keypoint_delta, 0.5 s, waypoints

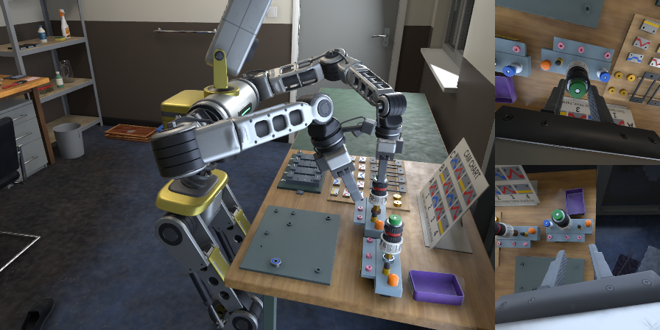R 227 424 759, 47 88 -3, -6 0 -100, 38. L 379 520 1019, 0 100 0, 31 0 95, 37. Base. Camera 703, -1 43 90, 100 2 0

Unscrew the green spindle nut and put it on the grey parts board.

R500500500 L500500500490500477510500523 B500500500
